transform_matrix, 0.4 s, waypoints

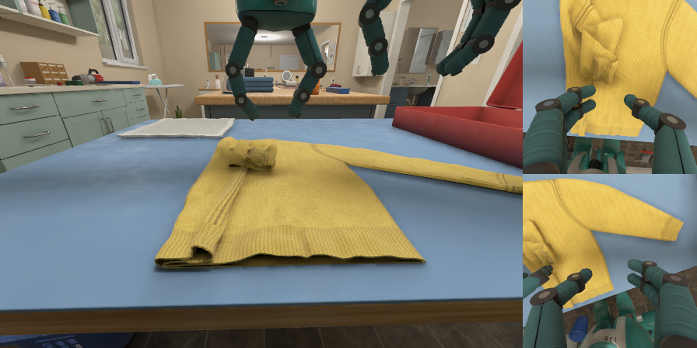R 449 -171 153, -1 -1 -100, -34 -94 1, 50, tips 0 -34 145, 12 33 147, -12 33 147. L 477 -16 101, 0 0 -100, 8 -100 0, 40, tips 0 29 145, 12 -28 147, -12 -28 147. Base. Head 0 24. Camera 186 0 131, 91 0 -41, 0 -100 0
right matrix: 0.941 -0.338 -0.008 0.449 -0.338 -0.941 -0.005 -0.171 -0.006 0.008 -1.000 0.153; gripper: 0.050; thumb: 0.000 -0.034 0.145; index: 0.012 0.033 0.147; middle: -0.012 0.033 0.147
left matrix: 0.997 0.080 0.003 0.477 0.080 -0.997 0.004 -0.016 0.003 -0.003 -1.000 0.101; gripper: 0.040; thumb: 0.000 0.029 0.145; index: 0.012 -0.028 0.147; middle: -0.012 -0.028 0.147
base: 0.000 0.000 0.000
head: 0.000 0.419

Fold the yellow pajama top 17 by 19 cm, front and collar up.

right matrix: 0.813 -0.582 -0.010 0.502 -0.582 -0.813 -0.006 -0.231 -0.004 0.011 -1.000 0.131; index: 0.012 0.033 0.146
left matrix: 1.000 0.002 -0.004 0.387 0.002 -1.000 0.010 -0.052 -0.004 -0.010 -1.000 0.118
head: -0.001 0.418
